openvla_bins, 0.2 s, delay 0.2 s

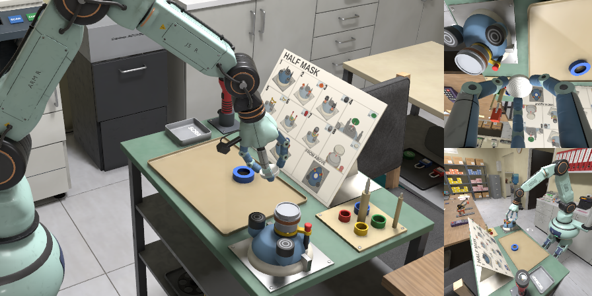R 109 47 1332, 28 79 55, 1 -57 82, 41, tips 0 -27 146, 27 15 147, -24 14 147. Base. Camera 896, 3 -86 -52

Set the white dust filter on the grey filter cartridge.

138 141 106 124 114 145 48 128 128 128 128 128 128 128 128 128 128 128 128
